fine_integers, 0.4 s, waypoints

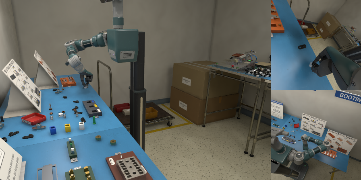R 276 -129 955, 1 0 -100, -83 -56 -1, 4, tips 15 32 124, 16 58 126, 7 44 68, -10 40 60, -21 40 55. Base. Camera 543 1381 1389, -39 -87 -30, -91 41 1
27595,-12925,95495,-27689,14751,-66,364,1478,3202,12413,1577,5765,12579,653,4367,6817,-966,3995,6015,-2125,3975,5479,0,0,0

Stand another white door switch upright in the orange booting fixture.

30993,-22615,97679,-30079,8818,-148,0,1595,4656,11949,1788,4389,12075,656,4373,6402,-967,4048,5760,-2128,4078,5245,9,-5,0
